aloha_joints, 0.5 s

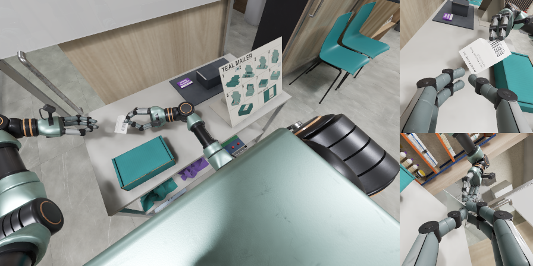R joints 9 -4 92 83 -68 -51, 558 3 152, 38 93 1, 43 -19 88, 0, tips 0 -5 144, 12 6 146, -12 5 146. L joints 46 10 57 65 -104 17, 627 133 145, -3 -83 -56, -99 -6 14, 5, tips 0 12 146, 12 -10 147, -12 -10 146. Torso joints 701. Base. Head -34 58. Camera 110 -38 627, 43 -30 -85, -56 -83 0
[0.810, 0.172, 0.990, 1.128, -1.807, 0.291, 0.04, 0.000, 0.012, 0.146, 0.012, -0.010, 0.147, -0.012, -0.010, 0.146, 0.165, -0.069, 1.597, 1.441, -1.190, -0.884, 0.00, 0.000, -0.005, 0.144, 0.012, 0.006, 0.146, -0.012, 0.005, 0.146, 0.701, 0.000, 0.000, 0.000, -0.597, 1.018]

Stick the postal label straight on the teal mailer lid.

[0.809, 0.173, 0.991, 1.128, -1.806, 0.291, 0.04, 0.000, 0.012, 0.146, 0.012, -0.011, 0.146, -0.012, -0.011, 0.146, 0.192, -0.105, 1.508, 1.504, -1.085, -0.629, 0.00, 0.000, 0.007, 0.137, 0.012, -0.007, 0.140, -0.012, -0.006, 0.140, 0.701, 0.000, 0.000, 0.000, -0.595, 1.018]
